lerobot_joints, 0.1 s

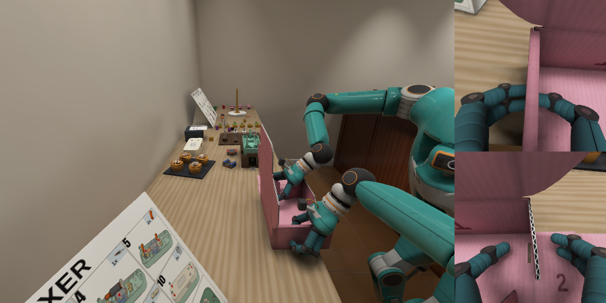R joints 97 53 -92 111 -153 68 9, 598 -109 21, 73 3 -68, 5 -100 1, 65, tips 0 -39 138, 12 38 138, -12 47 139. L joints 79 50 -64 110 -143 82 -10, 571 119 16, 58 2 -82, 3 -100 0, 5, tips 0 11 128, 12 -11 130, -12 -12 129. Torso joints 420. Base. Camera 724 537 479, 4 -91 -40, -100 -3 -3
{"right_j1.pos": 96.5, "right_j2.pos": 52.9, "right_j3.pos": -92.1, "right_j4.pos": 110.7, "right_j5.pos": -153.4, "right_j6.pos": 67.8, "right_j7.pos": 8.9, "right_grip.pos": 51, "right_thumb_x.pos": 0.0, "right_thumb_y.pos": -39.1, "right_thumb_z.pos": 137.7, "right_index_x.pos": 11.5, "right_index_y.pos": 37.9, "right_index_z.pos": 138.2, "right_middle_x.pos": -11.5, "right_middle_y.pos": 47.5, "right_middle_z.pos": 138.8, "left_j1.pos": 79.1, "left_j2.pos": 50.0, "left_j3.pos": -64.3, "left_j4.pos": 110.5, "left_j5.pos": -143.2, "left_j6.pos": 82.2, "left_j7.pos": -10.4, "left_grip.pos": 4, "left_thumb_x.pos": 0.0, "left_thumb_y.pos": 10.9, "left_thumb_z.pos": 128.4, "left_index_x.pos": 11.5, "left_index_y.pos": -11.4, "left_index_z.pos": 130.0, "left_middle_x.pos": -11.5, "left_middle_y.pos": -11.5, "left_middle_z.pos": 129.4, "t1.pos": 420.4, "forward.pos": 0.0, "left.pos": 0.0, "turn_left.pos": 0.0}

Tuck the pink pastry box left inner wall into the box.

{"right_j1.pos": 95.9, "right_j2.pos": 53.3, "right_j3.pos": -92.2, "right_j4.pos": 110.2, "right_j5.pos": -153.7, "right_j6.pos": 66.6, "right_j7.pos": 9.1, "right_grip.pos": 54, "right_thumb_x.pos": 0.0, "right_thumb_y.pos": -39.1, "right_thumb_z.pos": 137.4, "right_index_x.pos": 11.5, "right_index_y.pos": 38.2, "right_index_z.pos": 138.2, "right_middle_x.pos": -11.5, "right_middle_y.pos": 52.3, "right_middle_z.pos": 142.0, "left_j1.pos": 78.0, "left_j2.pos": 49.8, "left_j3.pos": -65.6, "left_j4.pos": 111.3, "left_j5.pos": -147.6, "left_j6.pos": 81.6, "left_j7.pos": -8.7, "left_grip.pos": 0, "left_thumb_x.pos": 0.0, "left_thumb_y.pos": 7.6, "left_thumb_z.pos": 126.2, "left_index_x.pos": 11.5, "left_index_y.pos": -7.2, "left_index_z.pos": 127.8, "left_middle_x.pos": -11.5, "left_middle_y.pos": -7.5, "left_middle_z.pos": 128.1, "t1.pos": 419.3, "forward.pos": 0.0, "left.pos": 0.0, "turn_left.pos": 0.0}
